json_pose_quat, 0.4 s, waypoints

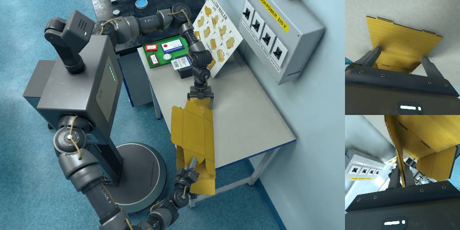R 478 -155 977, 26 93 -27, -64 -4 -77, 14. L 503 195 897, 2 -38 -92, 100 6 0, 109. Base. Camera 484 -594 2121, -9 51 -86, 99 9 -5
{"right": {"position": [0.478, -0.155, 0.977], "rotation": [0.594, -0.712, 0.357, 0.112], "gripper": 0.014}, "left": {"position": [0.503, 0.195, 0.897], "rotation": [0.141, 0.674, 0.713, -0.133], "gripper": 0.109}, "base": [0.000, 0.000, 0.000]}

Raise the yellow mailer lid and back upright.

{"right": {"position": [0.512, -0.152, 0.998], "rotation": [0.549, -0.685, 0.423, 0.224]}, "left": {"position": [0.503, 0.195, 0.885], "rotation": [0.140, 0.673, 0.714, -0.130]}}
